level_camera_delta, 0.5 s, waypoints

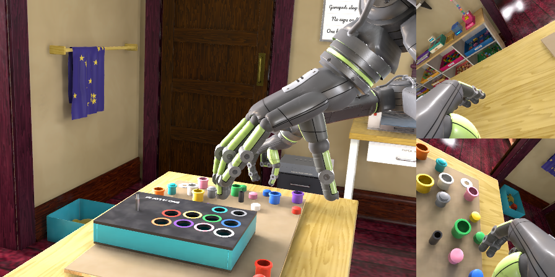R 175 400 1266, 0 100 -2, -73 1 68, 38, tips 15 20 124, 24 73 125, 7 73 125, -10 40 66, -22 39 59. L 86 168 502, 0 100 0, 100 0 -8, 96, tips 15 12 123, 21 -106 124, 4 -106 125, -13 -107 122, -28 -104 102. Base. Camera 461, 1 23 97, 100 -5 0

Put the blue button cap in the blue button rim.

R501515508501503501501t501499500i500500500m500500500r500500500l500499499 L500500499 B500500500
